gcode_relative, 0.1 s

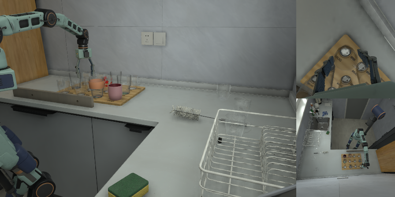R 629 354 76, 1 0 -100, 100 -2 1, 91. Base. Camera -111 -1201 447, 61 72 -31, 76 -65 -1

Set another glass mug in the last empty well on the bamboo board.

G91 G1 X0.0 Y0.0 Z5.0
